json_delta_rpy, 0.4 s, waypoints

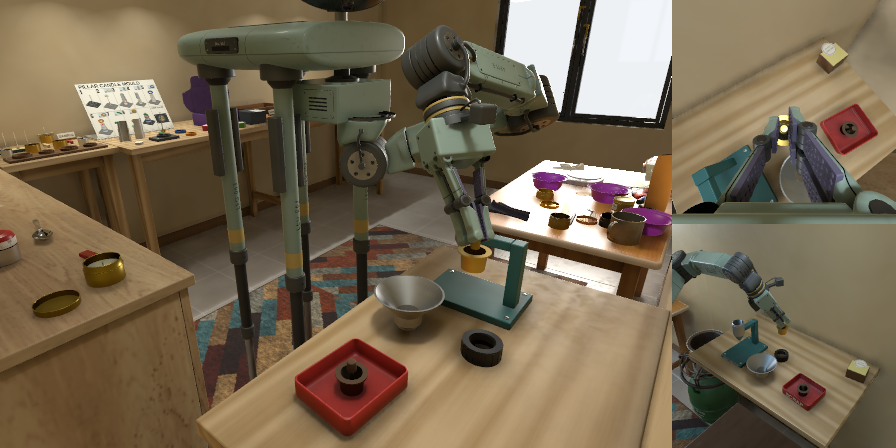R 623 -297 199, 47 -31 -82, -55 -84 0, 11. Camera 814 -797 417, -60 70 -38, 76 65 -2

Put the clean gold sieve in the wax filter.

{"arm": {"position": {"x": -51.1, "y": 105.4, "z": 36.9}, "rotation": {"roll": 0.1, "pitch": 0.1, "yaw": 6.6}, "grip": 0.00}}
